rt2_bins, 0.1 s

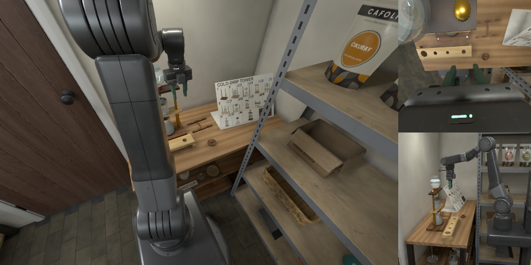R 492 -218 1060, 0 1 -100, 2 -100 0, 40. Base. Camera -97 -35 1458, 62 -29 -73, -43 -90 0

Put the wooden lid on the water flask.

0 122 119 113 128 128 128 161 128 128 128
